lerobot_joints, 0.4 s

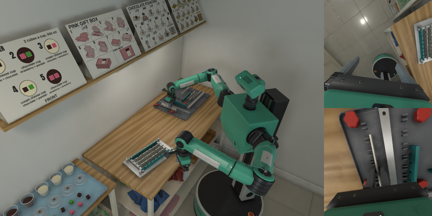R joints 99 102 -113 102 -95 77 -130, 368 -658 32, 0 0 -100, -75 -66 0, 15. L joints 117 48 -100 96 -71 98 -132, 587 273 320, 0 0 -100, 0 -100 0, 110. Torso joints 565. Base. Camera 917 1061 1329, -21 -78 -59, -97 25 2
{"right_j1.pos": 99.3, "right_j2.pos": 102.2, "right_j3.pos": -112.7, "right_j4.pos": 102.5, "right_j5.pos": -94.9, "right_j6.pos": 77.2, "right_j7.pos": -130.1, "right_grip.pos": 14, "left_j1.pos": 116.9, "left_j2.pos": 47.6, "left_j3.pos": -100.0, "left_j4.pos": 95.7, "left_j5.pos": -71.1, "left_j6.pos": 98.2, "left_j7.pos": -132.2, "left_grip.pos": 100, "t1.pos": 564.5, "forward.pos": 0.0, "left.pos": 0.0, "turn_left.pos": 0.0}

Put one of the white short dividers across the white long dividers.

{"right_j1.pos": 99.4, "right_j2.pos": 102.1, "right_j3.pos": -112.8, "right_j4.pos": 102.4, "right_j5.pos": -94.8, "right_j6.pos": 77.3, "right_j7.pos": -130.2, "right_grip.pos": 0, "left_j1.pos": 116.9, "left_j2.pos": 47.6, "left_j3.pos": -100.0, "left_j4.pos": 95.7, "left_j5.pos": -71.1, "left_j6.pos": 98.2, "left_j7.pos": -132.2, "left_grip.pos": 100, "t1.pos": 564.5, "forward.pos": 0.0, "left.pos": -0.1, "turn_left.pos": 0.0}
